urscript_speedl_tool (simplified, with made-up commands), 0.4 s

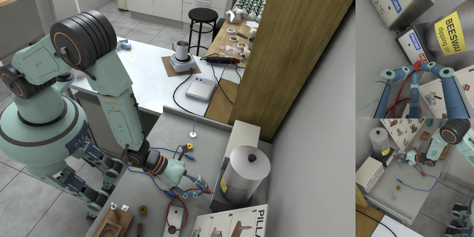R 103 692 316, 84 48 -25, -2 -44 -90, 13, tips 0 -12 147, 19 12 147, -9 5 145. Base. Camera 745, 3 74 67, 100 -4 0

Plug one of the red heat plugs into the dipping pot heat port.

speedl(in_tool([-0.007, -0.007, -0.012, 0.00, 0.00, 0.00]), a=5)
rq_move(255)
set_thumb([0.000, 0.000, 0.000])
set_index([0.000, 0.000, 0.000])
set_middle([-0.003, -0.003, 0.002])
set_base([0.000, 0.000, 0.000])
